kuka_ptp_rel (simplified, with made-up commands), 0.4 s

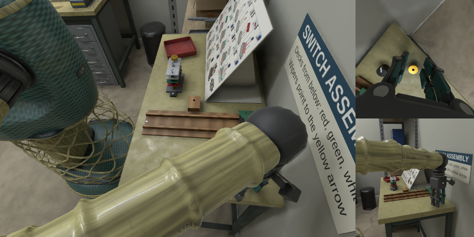R joints 121 57 56 99 -75 -80 -81, 753 -389 32, 0 0 -100, -89 -46 0, 39. Torso joints 425. Camera 642 -550 521, -11 59 -80, 99 7 -8

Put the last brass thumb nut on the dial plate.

PTP_REL {A1 -0.41, A2 -0.02, A3 -0.37, A4 0.13, A5 -0.29, A6 0.72, A7 0.09}
